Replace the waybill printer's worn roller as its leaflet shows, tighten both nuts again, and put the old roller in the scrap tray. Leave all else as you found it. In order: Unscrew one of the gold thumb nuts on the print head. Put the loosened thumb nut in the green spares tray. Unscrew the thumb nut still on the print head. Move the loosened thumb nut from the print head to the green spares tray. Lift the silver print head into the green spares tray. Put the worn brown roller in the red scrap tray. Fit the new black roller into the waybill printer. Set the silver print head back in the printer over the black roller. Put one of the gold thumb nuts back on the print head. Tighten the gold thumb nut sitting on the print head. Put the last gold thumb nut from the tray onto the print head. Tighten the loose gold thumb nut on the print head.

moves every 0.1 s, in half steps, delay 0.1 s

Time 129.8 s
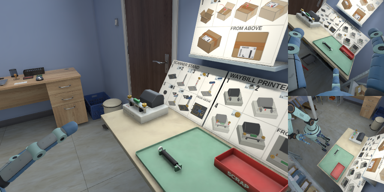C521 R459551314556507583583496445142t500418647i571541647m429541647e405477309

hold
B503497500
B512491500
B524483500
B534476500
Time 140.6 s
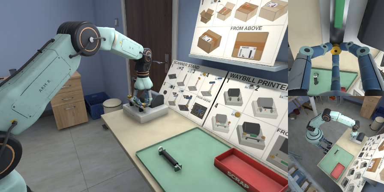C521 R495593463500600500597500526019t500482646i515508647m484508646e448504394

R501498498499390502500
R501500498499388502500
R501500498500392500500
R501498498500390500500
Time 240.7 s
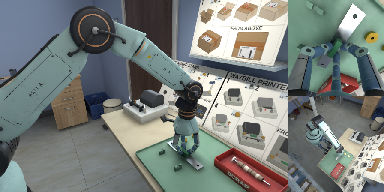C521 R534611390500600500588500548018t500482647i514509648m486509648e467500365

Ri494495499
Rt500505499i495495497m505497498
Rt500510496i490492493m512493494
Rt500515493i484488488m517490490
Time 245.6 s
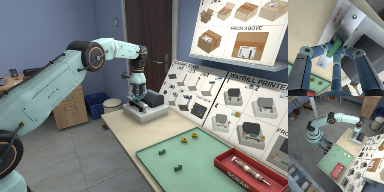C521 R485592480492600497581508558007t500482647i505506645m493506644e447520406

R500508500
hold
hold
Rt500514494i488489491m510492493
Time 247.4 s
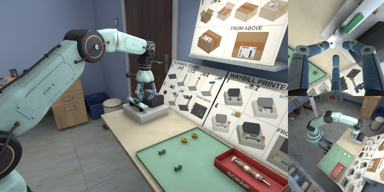C521 R497586464493600497564507577034t500475646i521513647m478512647e451510397

R557514423503464499500
R556520424503464499500
R559524424503464499500
R558528425504466498500
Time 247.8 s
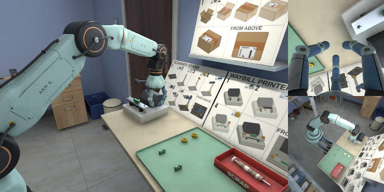C521 R510589448494600498541504591034t500475646i521513647m478512647e455504388

R556530424502466497500
R556530424502466497500
R556532424502466497500
R555534426500466496500
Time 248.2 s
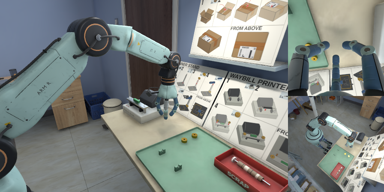C521 R521594433496600499519502598034t500475646i521513647m478512647e460503381

R553536429500468496500
R546534439500472496500
R536528452500478496500
R526518464499484497500
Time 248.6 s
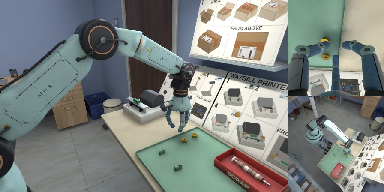C521 R534603416499600500492500600034t500475646i521513647m478512647e466505375

R516512479501490498500
R508506491
R502502497498498499500
hold
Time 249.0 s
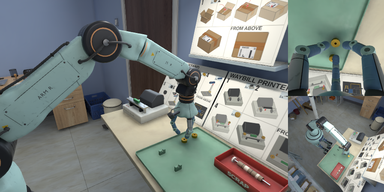C521 R538606411500600501484499599034t500475646i521513647m478512647e468506373

R499500502500500500500
hold
hold
R500506500
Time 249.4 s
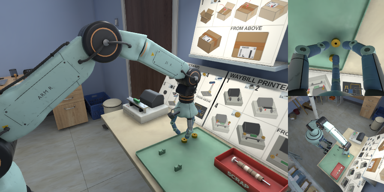C521 R538606411500600500484500599034t500475646i521513647m478512647e468506373

R500512500
R500520500
R500524500
R500526500
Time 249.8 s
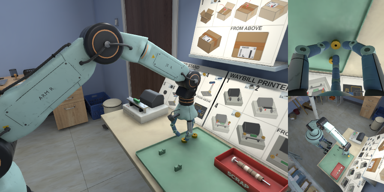C521 R538609411500600500484500599034t500475646i521513647m478512647e469507374

R500524500
R500518500
R500510500t500505500i496497500m505498500
R500506500
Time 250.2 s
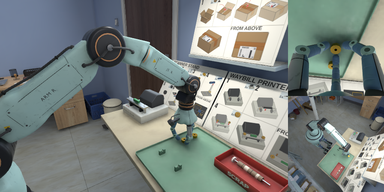C521 R538613411500600500484500599033t500475646i521513647m478512647e470510374

Rt500505500i496498500m505497500
Rt500505500i496498500m505497500
R500500500t500505500i496498500m505497500
Rt500499500i496497500m501499500
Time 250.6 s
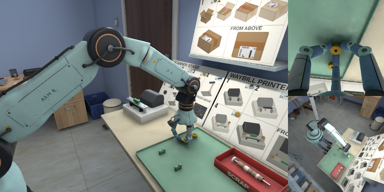C521 R538614411500600500484500599022t500481647i517510647m483510647e470510375

Rt500503498i496498498m505497497
Rt500507496i492495495m510494494
Rt500512495i487493493m515492492
Rt500512495i487493493m515492492
R500494500
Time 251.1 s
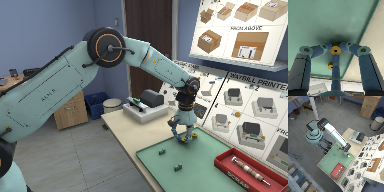C521 R538614411500600500484500599020t500482646i516508646m485509647e470510375

R500488500m514491492
R496478507500494500500t500510496m514490492
R489470514499488502500i487494493
R478462531499476502500
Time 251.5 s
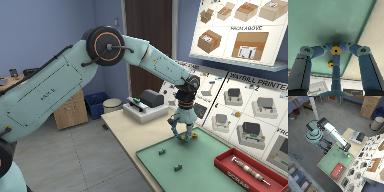C521 R538611411500600500482500598019t500482646i516508646m485509647e469509374

R466456545498462503500
R452452564500448504500
R441454576500436504500
R437454583500430504500
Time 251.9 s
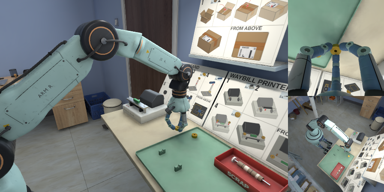C521 R530602421498600499456500590019t500482646i515508646m484509647e464505378

R435456586498428506500
R434460588501428506500
R434462588501428506500
R434464588502428504500
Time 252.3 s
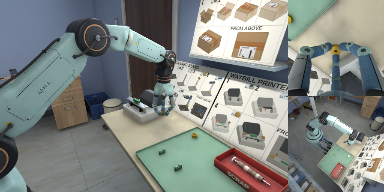C521 R516593440496600497416498554019t500482646i515508646m484509647e457504385

R431468591502426504500
R431474591502426504500
R431480591502426504500
R430486593503426502500
